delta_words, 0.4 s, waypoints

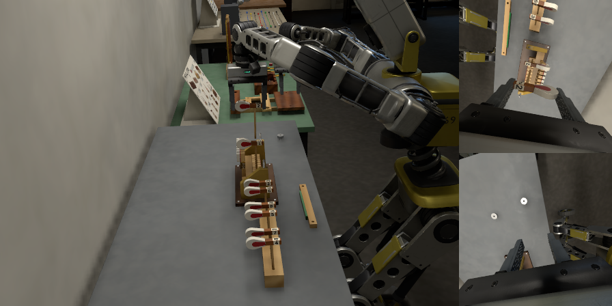R 188 520 1568, 0 100 0, 100 0 -1, 48. L 29 453 1252, 0 100 0, -100 0 1, 79. Base. Camera 1522, -3 43 90, 100 6 0

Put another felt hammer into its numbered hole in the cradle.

R right 0 L left 1 down 80 near 1 tipaway 0 close 12 B500500500
